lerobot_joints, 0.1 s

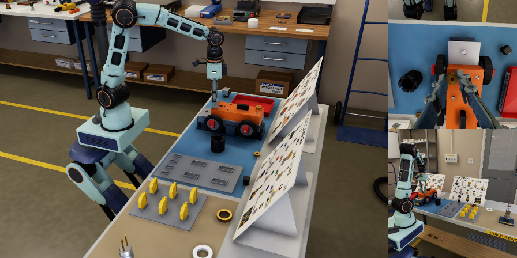R joints 10 13 37 104 -9 66 -167, 430 165 151, 0 0 -100, -30 95 -1, 23. Torso joints 245. Base. Camera 883 -1155 848, -33 79 -51, 93 37 -3
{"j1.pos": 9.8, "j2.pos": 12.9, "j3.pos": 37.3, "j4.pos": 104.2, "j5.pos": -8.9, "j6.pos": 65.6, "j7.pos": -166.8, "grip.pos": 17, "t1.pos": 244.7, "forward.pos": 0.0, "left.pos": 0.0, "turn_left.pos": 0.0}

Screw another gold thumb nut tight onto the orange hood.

{"j1.pos": 9.4, "j2.pos": 13.9, "j3.pos": 37.1, "j4.pos": 104.6, "j5.pos": -9.6, "j6.pos": 64.3, "j7.pos": -166.3, "grip.pos": 0, "t1.pos": 244.7, "forward.pos": 0.1, "left.pos": 0.0, "turn_left.pos": 0.0}
